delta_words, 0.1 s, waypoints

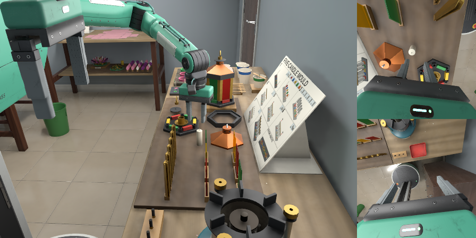R -164 141 376, 0 100 0, -7 0 -100, 110. L 48 467 920, 1 100 -1, -93 1 37, 40. Base. Camera 575, -2 45 89, 100 3 0

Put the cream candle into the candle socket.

R away 1 L right 10 near 21 ccw 14 B500500500
